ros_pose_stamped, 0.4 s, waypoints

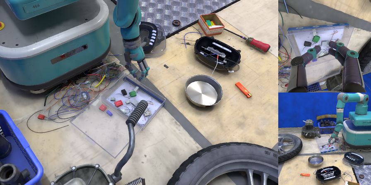R 408 172 100, 36 -2 -93, 89 32 33, 15, tips 0 -15 122, 10 15 123, -10 14 123. Camera 800 -178 760, -41 38 -83, 61 79 6
pose: {position: {x: 0.4080, y: 0.1722, z: 0.1004}, orientation: {x: 0.577, y: 0.797, z: 0.100, w: 0.152}}
gripper: {position: 0.0155}
thumb: {thumb_x: 0.0000, thumb_y: -0.0152, thumb_z: 0.1216}
index: {index_x: 0.0097, index_y: 0.0150, index_z: 0.1227}
middle: {middle_x: -0.0097, middle_y: 0.0144, middle_z: 0.1228}

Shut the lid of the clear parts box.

pose: {position: {x: 0.3527, y: 0.0819, z: 0.0954}, orientation: {x: 0.588, y: 0.794, z: 0.131, w: 0.086}}
gripper: {position: 0.0159}
thumb: {thumb_x: 0.0000, thumb_y: -0.0146, thumb_z: 0.1216}
middle: {middle_x: -0.0097, middle_y: 0.0152, middle_z: 0.1228}
